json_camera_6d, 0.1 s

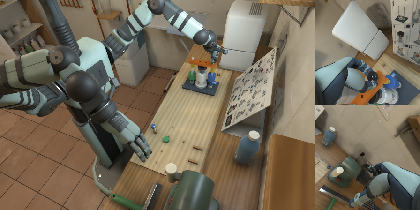R -65 104 539, 9 66 75, 82 38 -44, 81, tips 13 -10 103, 18 89 104, 3 90 105, -11 90 102. L 300 -243 1064, 10 66 75, -47 69 -55, 21, tips 13 -20 104, 20 -54 105, 5 -52 106, -9 -36 47. Base. Camera 883, -9 -66 -75
{"right": {"position": [-0.065, 0.104, 0.539], "rotation": [0.572, -0.650, 0.501, 0.815, 0.382, -0.436], "gripper": 0.081, "thumb": [0.013, -0.010, 0.103], "index": [0.018, 0.089, 0.104], "middle": [0.003, 0.090, 0.105], "ring": [-0.011, 0.090, 0.102]}, "left": {"position": [0.300, -0.243, 1.064], "rotation": [0.878, 0.299, -0.375, -0.470, 0.693, -0.547], "gripper": 0.021, "thumb": [0.013, -0.020, 0.104], "index": [0.020, -0.054, 0.105], "middle": [0.005, -0.052, 0.106], "ring": [-0.009, -0.036, 0.047]}, "base": [0.000, 0.000, 0.000]}

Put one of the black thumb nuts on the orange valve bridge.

{"right": {"position": [-0.065, 0.104, 0.539], "rotation": [0.572, -0.650, 0.500, 0.815, 0.383, -0.435], "gripper": 0.081, "thumb": [0.013, -0.010, 0.103], "index": [0.018, 0.089, 0.104], "middle": [0.003, 0.090, 0.105], "ring": [-0.011, 0.090, 0.102]}, "left": {"position": [0.301, -0.240, 1.069], "rotation": [0.878, 0.299, -0.374, -0.469, 0.694, -0.547], "gripper": 0.005, "thumb": [0.014, -0.042, 0.098], "index": [0.018, -0.042, 0.101], "middle": [0.005, -0.043, 0.102], "ring": [-0.009, -0.036, 0.048]}, "base": [0.000, 0.000, 0.000]}
